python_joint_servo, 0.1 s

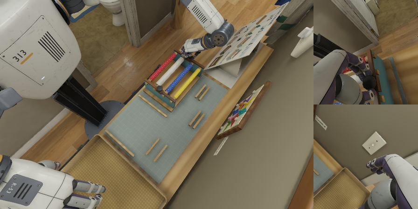R joints 103 63 -67 129 -98 97 -117, 445 -231 436, 0 0 -100, 100 0 0, 96, tips 15 -12 123, 21 106 124, 4 106 125, -13 107 122, -28 104 102. L joints 95 46 -125 64 117 -100 -168, 500 425 138, 0 0 -100, 100 2 0, 24, tips 15 -27 124, 24 -67 125, 6 -65 126, -10 -43 55, -22 -42 50. Torso joints 817. Base. Camera 593 -128 802, -18 32 -93, 90 44 -2
right.servo_j([1.796, 1.099, -1.172, 2.246, -1.706, 1.702, -2.042])
right.gripper.move(0.096)
right.move_thumb(0.015, -0.012, 0.123)
right.move_index(0.021, 0.106, 0.124)
right.move_middle(0.004, 0.106, 0.125)
right.move_ring(-0.013, 0.107, 0.122)
right.move_little(-0.028, 0.104, 0.102)
left.servo_j([1.662, 0.805, -2.183, 1.123, 2.037, -1.745, -2.924])
left.gripper.move(0.024)
left.move_thumb(0.015, -0.027, 0.124)
left.move_index(0.024, -0.067, 0.125)
left.move_middle(0.006, -0.065, 0.126)
left.move_ring(-0.010, -0.043, 0.055)
left.move_little(-0.022, -0.042, 0.050)
torso.move(0.817)
base.move(0.000, 0.000, 0.000)

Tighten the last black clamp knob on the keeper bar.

right.servo_j([1.796, 1.098, -1.172, 2.245, -1.706, 1.702, -2.042])
left.servo_j([1.638, 0.824, -2.150, 1.076, 2.112, -1.741, -2.800])
left.gripper.move(0.034)
left.move_thumb(0.015, -0.021, 0.124)
left.move_index(0.024, -0.074, 0.125)
left.move_middle(0.006, -0.073, 0.126)
left.move_ring(-0.010, -0.043, 0.056)
